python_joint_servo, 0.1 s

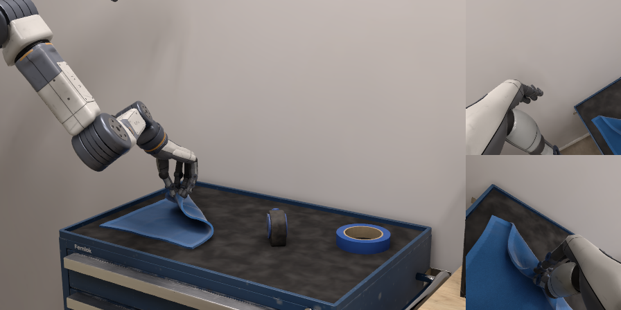R joints 6 40 -28 106 7 -63 53, 445 -241 74, 6 -2 -100, 97 -23 6, 0, tips 17 39 124, 22 52 126, 8 51 127, -12 47 122, -28 49 109. L joints 111 -5 -71 64 67 -101 64, 488 -96 504, 0 0 -100, -100 0 0, 96, tips 15 12 123, 21 -106 124, 4 -106 125, -13 -107 122, -28 -104 102. Torso joints 845. Camera -861 -1299 611, 79 55 -26, 57 -82 -1
right.servo_j([0.112, 0.706, -0.497, 1.843, 0.124, -1.101, 0.920])
right.gripper.move(0.000)
right.move_thumb(0.017, 0.039, 0.124)
right.move_index(0.022, 0.052, 0.126)
right.move_middle(0.008, 0.051, 0.127)
right.move_ring(-0.012, 0.047, 0.122)
right.move_little(-0.028, 0.049, 0.109)
left.servo_j([1.944, -0.086, -1.236, 1.123, 1.165, -1.762, 1.125])
left.gripper.move(0.096)
left.move_thumb(0.015, 0.012, 0.123)
left.move_index(0.021, -0.106, 0.124)
left.move_middle(0.004, -0.106, 0.125)
left.move_ring(-0.013, -0.107, 0.122)
left.move_little(-0.028, -0.104, 0.102)
torso.move(0.845)

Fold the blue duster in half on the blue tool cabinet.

right.servo_j([0.025, 0.782, -0.534, 1.969, 0.139, -1.039, 0.887])
right.move_thumb(0.020, 0.077, 0.103)
right.move_index(0.018, 0.027, 0.114)
right.move_middle(0.005, 0.038, 0.119)
left.servo_j([1.943, -0.085, -1.237, 1.127, 1.164, -1.762, 1.128])
